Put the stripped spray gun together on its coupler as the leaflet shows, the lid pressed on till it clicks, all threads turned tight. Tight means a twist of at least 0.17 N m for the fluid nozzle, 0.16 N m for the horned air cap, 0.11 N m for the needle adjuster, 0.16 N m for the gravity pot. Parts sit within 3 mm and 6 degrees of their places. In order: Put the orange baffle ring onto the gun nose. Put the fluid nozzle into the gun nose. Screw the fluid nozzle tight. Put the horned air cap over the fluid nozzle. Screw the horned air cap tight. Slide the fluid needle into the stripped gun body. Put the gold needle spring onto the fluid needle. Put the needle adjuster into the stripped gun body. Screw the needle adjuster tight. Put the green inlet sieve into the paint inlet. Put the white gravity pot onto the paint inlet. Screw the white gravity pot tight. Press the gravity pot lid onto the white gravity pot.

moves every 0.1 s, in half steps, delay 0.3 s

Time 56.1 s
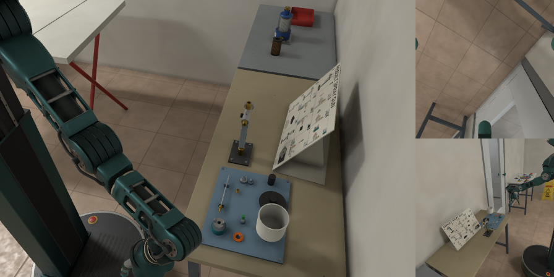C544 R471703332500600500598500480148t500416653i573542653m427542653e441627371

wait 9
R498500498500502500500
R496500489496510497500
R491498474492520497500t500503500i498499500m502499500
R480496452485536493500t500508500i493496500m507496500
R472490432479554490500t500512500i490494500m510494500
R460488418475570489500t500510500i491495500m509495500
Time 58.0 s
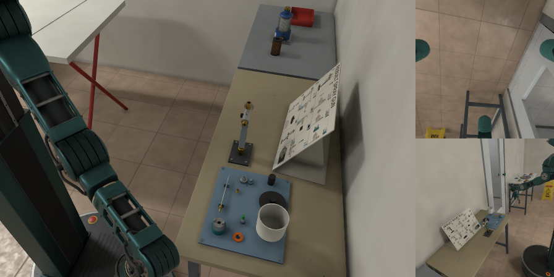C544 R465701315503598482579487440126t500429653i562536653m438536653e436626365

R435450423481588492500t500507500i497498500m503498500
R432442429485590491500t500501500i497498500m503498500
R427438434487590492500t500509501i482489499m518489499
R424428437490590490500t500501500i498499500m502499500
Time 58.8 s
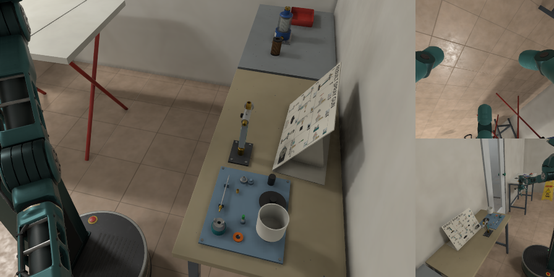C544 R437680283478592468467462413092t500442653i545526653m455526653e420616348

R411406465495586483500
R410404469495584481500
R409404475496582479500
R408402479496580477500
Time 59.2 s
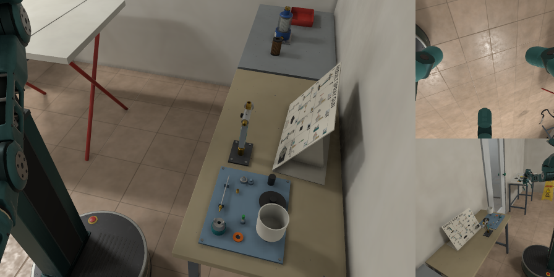C544 R420661274471594481419465453099t500442653i550529653m450529653e408610341

R408402483494580477500
R407400487493578474500
R408402491493576472500
R406400491491576470500
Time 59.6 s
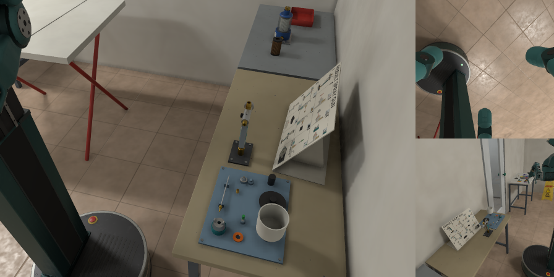C544 R401641269479598494402479507099t500442653i550529653m450529653e394604337

R408404491490574468500
R418414495490566468500
R432428496491556472500
R450446497491542480500
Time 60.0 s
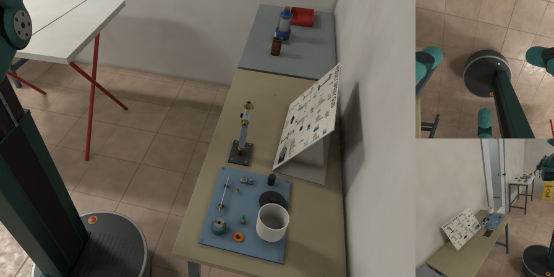C544 R382621267497600495419500559099t500442653i550529653m450529653e379599336

R468466496494528487500
R486484497497514493500
hold
R502500500
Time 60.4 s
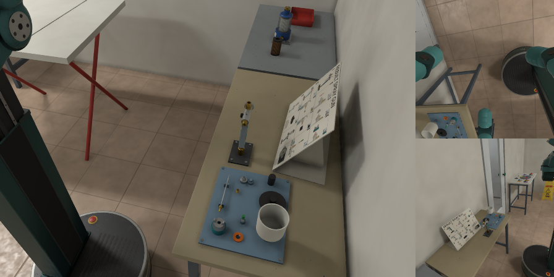C544 R370607266512598487447518583099t500442653i550529653m450529653e367595337

hold
hold
B500500504
B500500511
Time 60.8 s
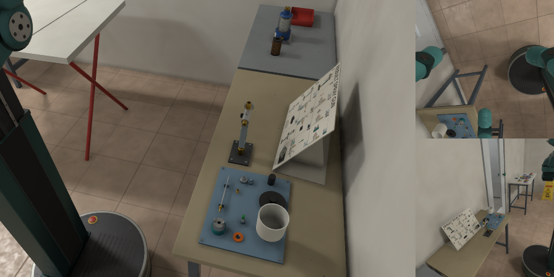C544 R369606265513598486451519585099t500442653i550529653m450529653e365595338

B500500521
B500500529
R504500501 B500500537
B500500545
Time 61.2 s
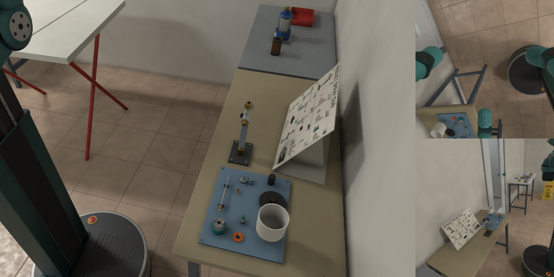C544 R371606265514598486449519584099t500442653i550529653m450529653e366595338

B500500552
B500500559
R502498500 B500500565
B500500570
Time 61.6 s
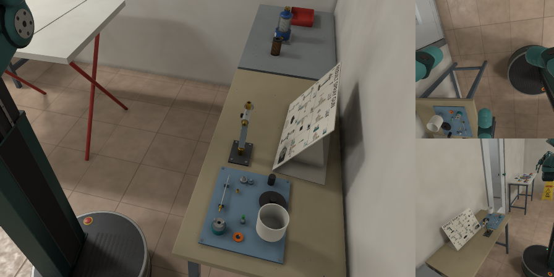C544 R389606267515598488440519578099t500442653i550529653m450529653e375595338

B500500575
R502500502500498500500 B500500579
B500500583
B500500585
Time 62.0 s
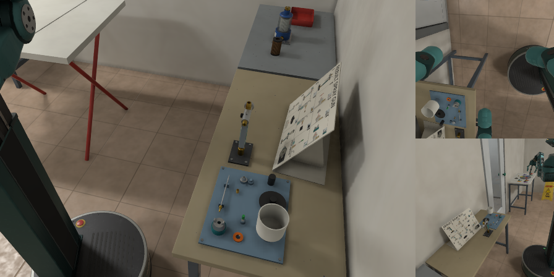C544 R419606274517598491426519565099t500442653i550529653m450529653e391595340

B500500587
B500500588
B500500589
B500500588
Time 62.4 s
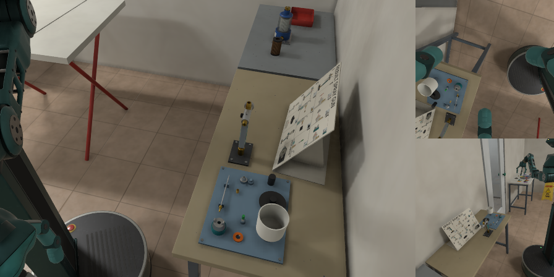C544 R453606290519598495413519545099t500442653i550529653m450529653e409595348

B500500586
B500500583
B500500580
B500500576
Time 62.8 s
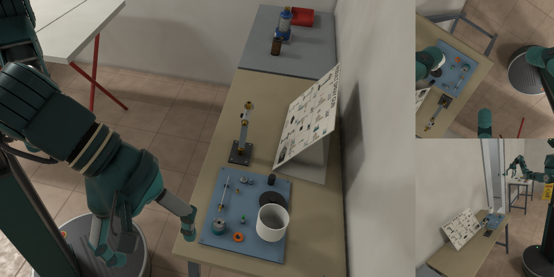C544 R483606315519598500404519522099t500442653i550529653m450529653e427595361

B500500571
B500500565
B500500559
R498500498 B500500552
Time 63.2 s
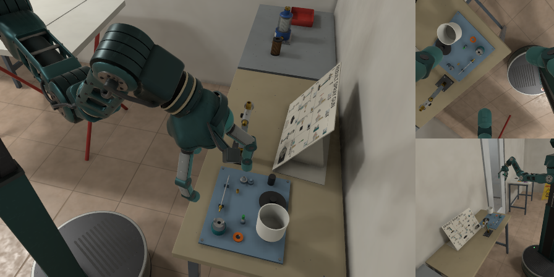C544 R505606344519598504402519500099t500442653i550529653m450529653e439595376

B500500545
B500500538
B500500530
B500500521
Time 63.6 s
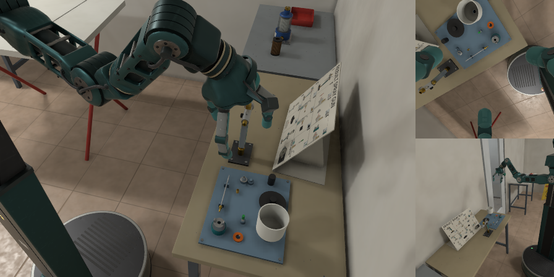C544 R516606367518598507403519484099t500442653i550529653m450529653e447595389

R498500498500502500500 B500500512
B501500504
B508500496
B520500487
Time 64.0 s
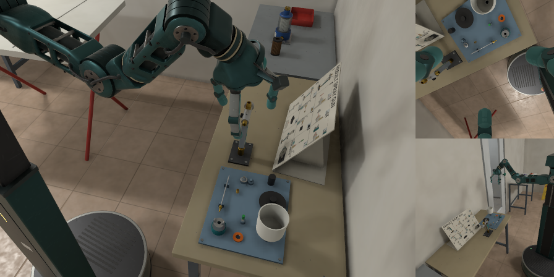C544 R519606379517598509405519476099t500442653i550529653m450529653e449595396

B534499479
R504500509 B545499471
B554498466
B561498462
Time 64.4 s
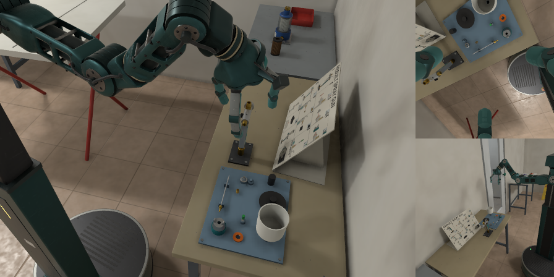C544 R520606379518598509404519479099t500442653i550529653m450529653e451595399

B566498460
B568498459
B567497458
B563498461
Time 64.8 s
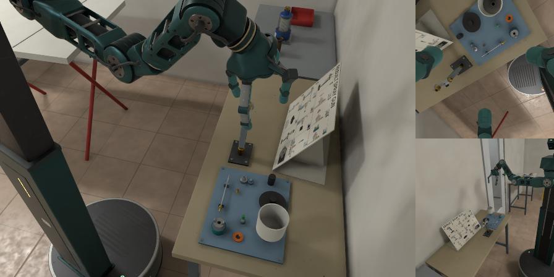C544 R527606385518598507403519488099t500442653i550529653m450529653e458595409

B556498467
B547499472
B536499477
B524499486
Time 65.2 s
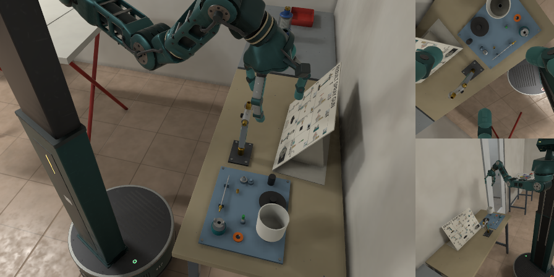C544 R536606391519598504402519499099t500442653i550529653m450529653e470595422

R495498495 B511499493
hold
hold
hold
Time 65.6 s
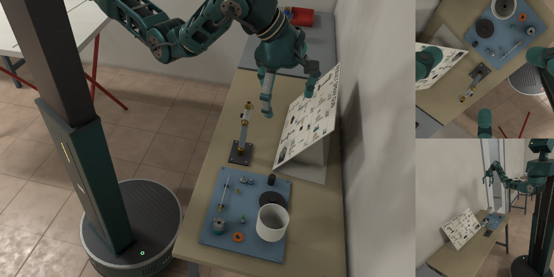C544 R541606393519598503402519505099t500442653i550529653m450529653e478595429

hold
hold
B500500500
R500504500
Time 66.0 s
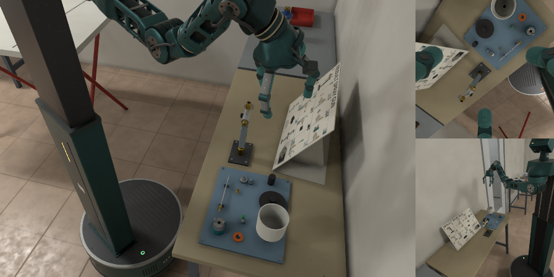C544 R540606392519598503402519505099t500442653i550529653m450529653e478595429

R496512497e500512500
R498522500e500522500
R500530500e500532500
R502538502e500538500
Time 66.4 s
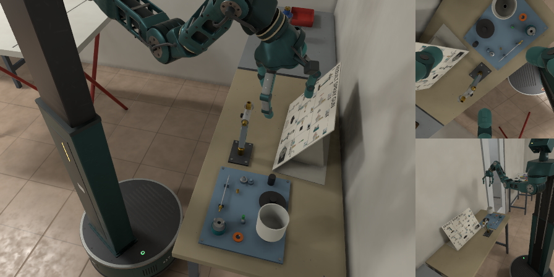C544 R541606393519598503402519505099t500442653i550529653m450529653e478595429

R500548502e500546500
R500550500e500548502
R498546500e500546500
R498542500e500544500
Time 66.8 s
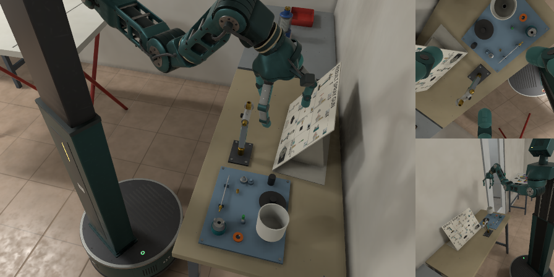C544 R540613393519598503402519505099t500442653i550529653m450529653e478601429

R500542500e500542500
R502540500e500540500
R500542502e500542500
R500540502e500542500
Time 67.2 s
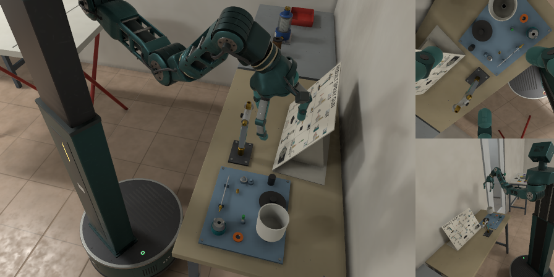C544 R540623392519598503402519505099t500442653i550529653m450529653e478611430

R500542500e500542500
R500542500e500542500
R500540500e500540500
R500538500e500540500
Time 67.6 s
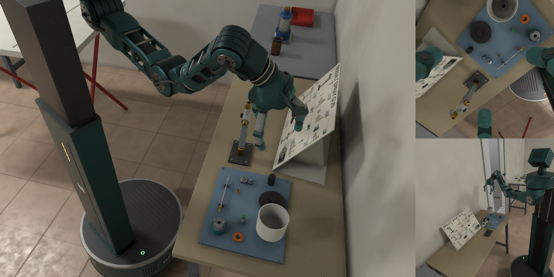C544 R540632393519598503402519505099t500442653i550529653m450529653e478619430

R500542500e500544500
R500546500e500546500
R500546500e500546500
R500546500e500546500
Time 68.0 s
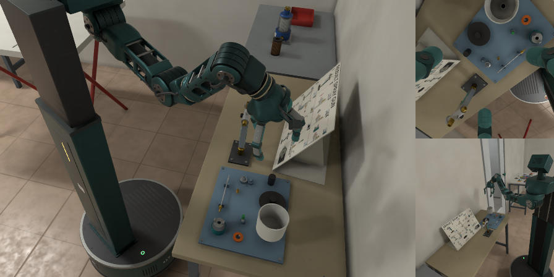C544 R540640392519598503402519505099t500442653i550529653m450529653e478628430

R500548502e500548500
R498542502e500544500
R500540500e500540500
R500540500e500540500
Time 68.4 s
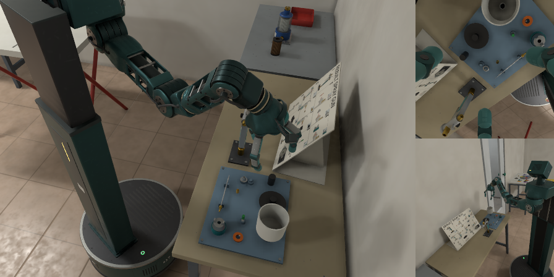C544 R540650392519598503402519505099t500442653i550529653m450529653e478637430

R500540500e500540500
R500542500e500542500
R500542500e500542500
R500540500e500542500
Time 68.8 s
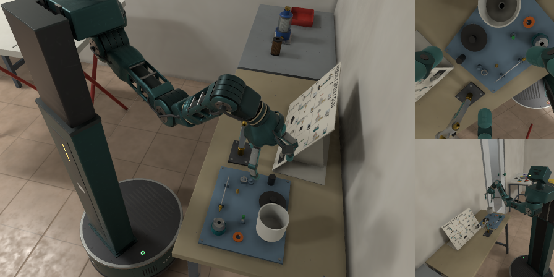C544 R540659393519598503402519505099t500442653i550529653m450529653e478646430

R500536502e500538498
R498528502e500532498
R500520500e500522498
hold
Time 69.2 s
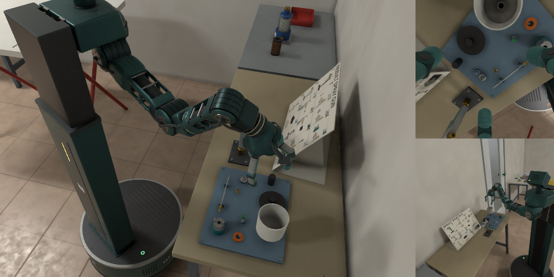C544 R540667392519598503402519505099t500442653i550529653m450529653e478655430

R500502500
hold
hold
hold
